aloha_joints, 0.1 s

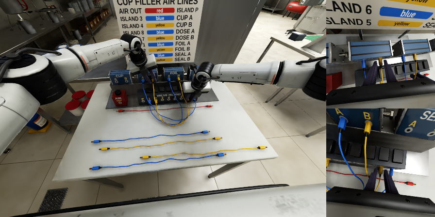R joints 92 36 -110 86 -105 59 -124, 604 -208 890, 35 0 -94, 0 -100 0, 24. L joints 92 4 -100 42 -82 59 -139, 697 5 976, 34 -26 -90, 0 -96 28, 24. Torso joints 403. Base. Head -5 50. Camera 147 -7 1368, 64 -6 -77, -9 -100 0
[1.601, 0.061, -1.742, 0.734, -1.433, 1.035, -2.421, 0.19, 1.601, 0.630, -1.921, 1.493, -1.828, 1.023, -2.161, 0.19, 0.403, 0.000, 0.000, 0.000, -0.094, 0.872]

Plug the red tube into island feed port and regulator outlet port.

[1.623, 0.093, -1.743, 0.794, -1.437, 1.044, -2.392, 0.19, 1.643, 0.661, -1.910, 1.554, -1.815, 1.065, -2.149, 0.19, 0.403, 0.000, 0.000, 0.000, -0.095, 0.872]
